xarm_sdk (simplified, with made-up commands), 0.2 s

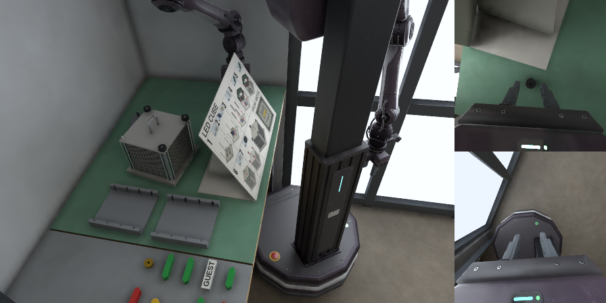R -40 -259 591, 0 0 -100, -100 0 0, 40. L 329 153 868, -18 8 -98, 41 91 0, 44. Base. Camera -733 555 1724, 66 -21 -72, -38 -92 -8
right.set_servo_cartesian([-40.3, -259.1, 591.2, 179.8, -0.1, -90.0])
right.set_gripper_position(310)
left.set_servo_cartesian([329.4, 153.2, 867.9, 179.9, -11.5, 155.7])
left.set_gripper_position(336)
base.move(0.0, 0.0, 0.0)

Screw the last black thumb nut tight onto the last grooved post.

right.set_servo_cartesian([-40.1, -259.0, 591.3, 179.9, -0.1, -90.0])
left.set_servo_cartesian([329.9, 154.0, 867.4, 179.9, -11.5, 155.7])
